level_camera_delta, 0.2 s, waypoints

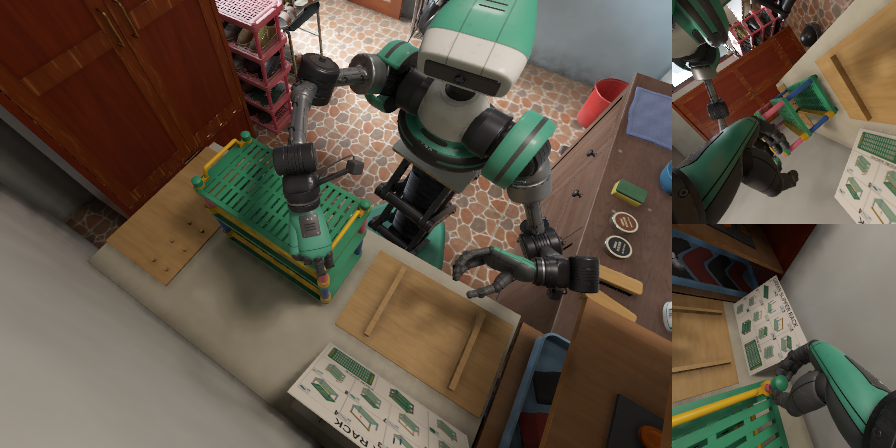R -26 638 253, 1 100 -1, 22 -1 -98, 17, tips 15 30 124, 24 63 125, 6 63 125, -10 43 56, -22 42 51. L 292 706 216, -87 22 -44, 38 -27 -89, 34, tips 15 -22 124, 21 -71 125, 4 -71 125, -13 -72 121, -27 -74 109. Base. Camera 1820, 1 89 46, 100 -1 0

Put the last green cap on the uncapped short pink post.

R503510496500500500485t501516495i499493498m500492497r500500500l500500500 L500500501500500500499t500500499i500500500m500500499l500500500 B500500500
